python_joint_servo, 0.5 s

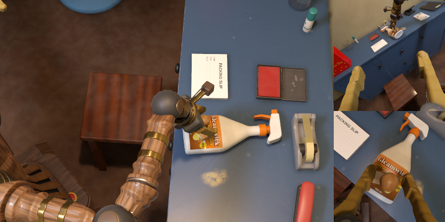R joints 117 61 68 98 78 70 54, 568 -394 914, 48 -14 -86, -27 -96 0, 51. L joints 158 67 51 129 -38 -31 154, 382 128 1114, 38 -83 -40, -92 -38 -9, 100. Torso joints 256. Camera 125 -799 2201, 27 34 -90, 76 -65 -2
right.servo_j([2.034, 1.071, 1.193, 1.705, 1.361, 1.230, 0.946])
right.gripper.move(0.051)
left.servo_j([2.758, 1.175, 0.894, 2.246, -0.668, -0.550, 2.687])
left.gripper.move(0.100)
torso.move(0.256)

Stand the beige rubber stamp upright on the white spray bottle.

right.servo_j([2.066, 1.084, 1.200, 1.734, 1.374, 1.265, 0.950])
right.gripper.move(0.055)
